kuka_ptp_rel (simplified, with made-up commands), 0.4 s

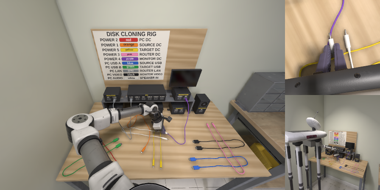R joints -58 87 105 108 -103 -59 52, 696 -62 36, -4 -43 -90, -100 9 0, 9. Torso joints 674. Base. Camera 256 14 678, 78 13 -61, 16 -99 0

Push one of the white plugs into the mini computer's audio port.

PTP_REL {A1 -4.05, A2 6.05, A3 -9.13, A4 4.47, A5 -8.51, A6 -4.43, A7 -2.40}
GRIP(0.2)
SET_torso({t1 1.8})
